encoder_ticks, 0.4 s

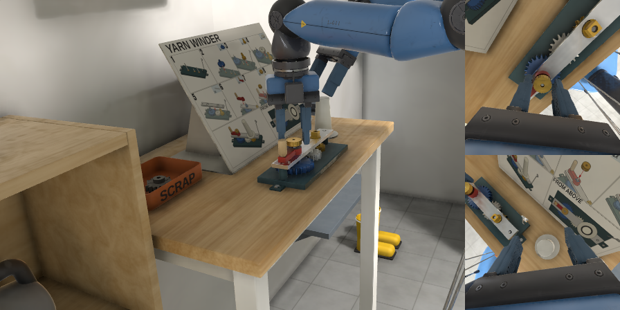R joints 2 -2 100 28 -79 123, 501 -127 122, 33 45 -83, 81 -59 1, 74. L joints -14 5 92 0 -96 135, 454 120 77, 0 0 -100, -86 -52 0, 36. Torso joints 817. Base. Camera 79 903 357, 52 -79 -33, -85 -53 -8
2071,2030,3186,2368,1150,3448,74,1884,2099,3093,2048,954,3589,36,817,0,0,2048

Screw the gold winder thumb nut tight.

2071,2030,3186,2368,1150,3448,74,1884,2098,3094,2047,954,3655,0,817,0,0,2048
